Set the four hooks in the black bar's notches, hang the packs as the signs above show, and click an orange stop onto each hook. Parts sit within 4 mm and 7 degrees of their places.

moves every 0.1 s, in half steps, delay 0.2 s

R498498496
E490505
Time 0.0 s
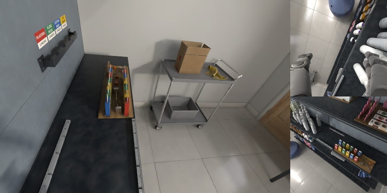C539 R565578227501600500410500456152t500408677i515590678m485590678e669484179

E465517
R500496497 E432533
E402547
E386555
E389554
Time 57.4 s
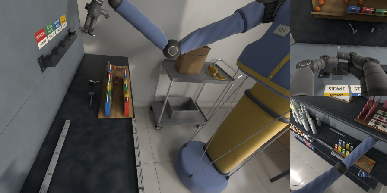C539 R420570477467594491516497401000t500488658i515508660m485508660e555572469

R503498495
hold
R503496495
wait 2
R481494495502498486500
R460494490503498471500
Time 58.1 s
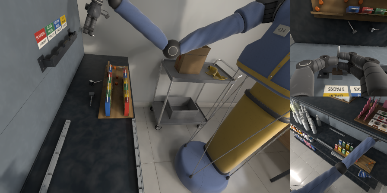C539 R420570477467594491515497401000t500488658i515508660m485508660e555572468

R454492489503500467500
R464498490503500471500
R474498492504498475500
R489502494503498481500
R500506498500500490500
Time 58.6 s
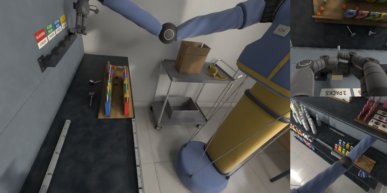C539 R410571475489599494515496401000t500488658i515508660m485508660e542547473

R506510499
R506506497500500500500
hold
R506498497
hold
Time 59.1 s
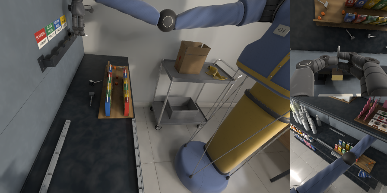C539 R409574475499600495516495401000t500488659i515508660m485508660e538534475

hold
hold
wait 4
R506504497
R506512497500500498500
R506518497
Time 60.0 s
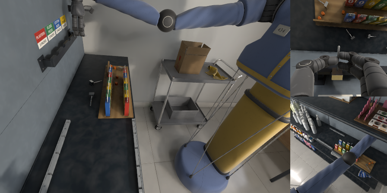C539 R409574475499600495516495401000t500488659i515508660m485508660e538534475

R506514499
R508512499
R506504497
R506500497
hold
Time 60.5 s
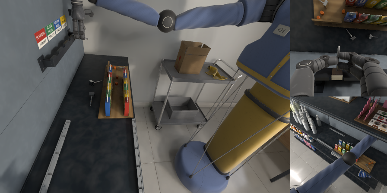C539 R409579475500600495515495401000t500488659i515508660m485508660e538535475

hold
hold
Rt500502499m500499500
Rt500500501i500499500m500499500
Rt500498500i500502500m500502500
Rt500497500i500503500m500503500
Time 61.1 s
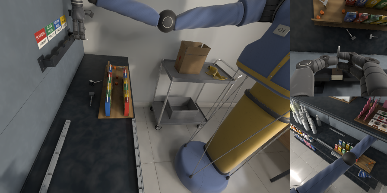C539 R409579475500600495515495401000t500488659i515508660m485508660e538535475

Rt500496500i500505500m500505500
Rt500492500i500509500m500509500
Ri500509500m500509500
hold
hold
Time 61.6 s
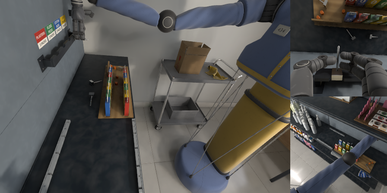C539 R409579475500600495515495401007t500484659i515513660m485513660e538535475

hold
R512492496501500504500
R524486500500500512500
R535482502499500518500
R546482507497500521500
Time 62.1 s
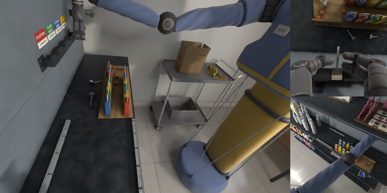C539 R410579475498600495515495401018t500479659i515520660m485519660e539537475

R554486507496500523500
R561496504496498525500
R573514498500490526500
R577538487506480521500
R553570467512464502500
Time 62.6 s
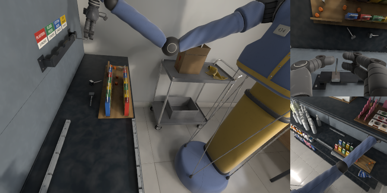C539 R423576476476597491518496402018t500479659i515520660m485519660e552568469

R526596451518452485500
R510610450519452479500
R507616456515458479500
R506612465509464482500
R509610466508468485500
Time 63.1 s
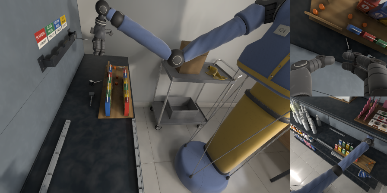C539 R432597468480598495548505413018t500479659i515520660m485519660e563584463

R511612466506468485500
R509604468504472487500
R506574477503480491500
R504542487501488496500e492490511
R503516495
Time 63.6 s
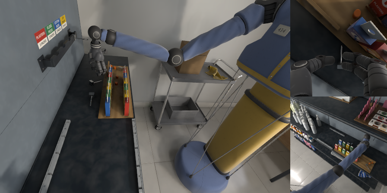C539 R434629459497600499573501432018t500479659i515520660m485519660e562583465

R506504497500498500500
hold
hold
hold
hold
hold
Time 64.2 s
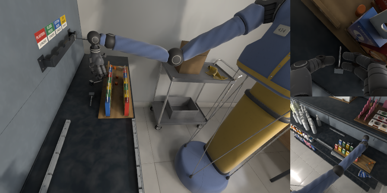C539 R434635457500600500577500437018t500479659i515520660m485519660e562583466

R502494500
hold
R502496500
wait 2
R502500498
R501522492500502500500
R500542486
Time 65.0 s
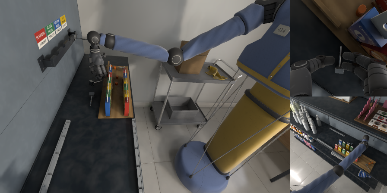C539 R434635457500600500577500437018t500479659i515520660m485519660e562583466

R502542488500502500500
R503528493
R503516495
R504508497500500502500
R504502497
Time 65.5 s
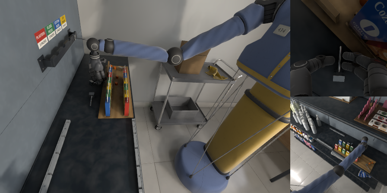C539 R433645455501600500576499435018t500479659i515520660m485519660e562582467

hold
hold
Rt500507500i500496501m500495500
hold
Rm500495500
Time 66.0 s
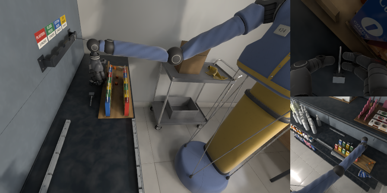C539 R433646455500600500576500435018t500479659i515520660m485519660e562582467

Rt500504500i500495500m500495500
Rt500503500i500495500m500495500
Rt500503500i500495500m500495500
Rt500498500i500495500m500501500
Rt500498500i500495500m500501500
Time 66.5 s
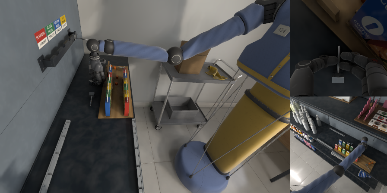C539 R433646455500600500576500435003t500487659i515514660m485512660e562582467

Rt500502498i500498498m500497498
Rt500509495i500495497m500492496
Rt500514492i500492495m500488494
Rt500514492i500491495m500488494
R504494497i500490495
